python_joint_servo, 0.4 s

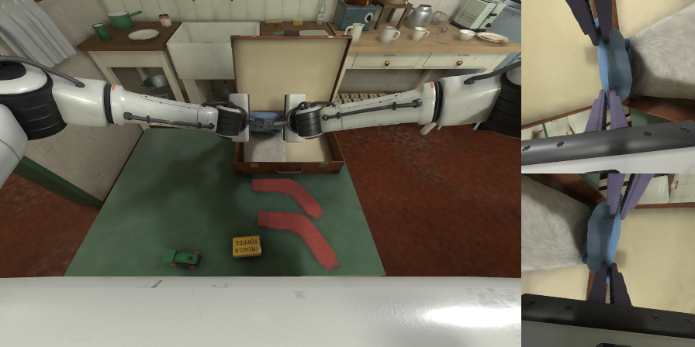R joints 95 23 -120 92 26 -48 15, 677 -74 160, 82 15 -55, 56 0 83, 7. L joints 93 18 -116 89 27 -51 13, 678 36 161, 82 -16 -55, -56 0 -83, 7. Torso joints 402. Base. Head 0 55. Camera 142 0 560, 57 0 -82, 0 -100 0
right.servo_j([1.659, 0.409, -2.092, 1.608, 0.446, -0.836, 0.257])
right.gripper.move(0.007)
left.servo_j([1.617, 0.322, -2.031, 1.546, 0.470, -0.882, 0.228])
left.gripper.move(0.007)
torso.move(0.402)
base.move(0.000, 0.000, 0.000)
head.move(0.000, 0.960)

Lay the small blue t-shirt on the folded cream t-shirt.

right.servo_j([1.662, 0.407, -2.109, 1.633, 0.415, -0.856, 0.296])
right.gripper.move(0.006)
left.servo_j([1.609, 0.333, -2.033, 1.576, 0.441, -0.898, 0.247])
left.gripper.move(0.006)
torso.move(0.401)
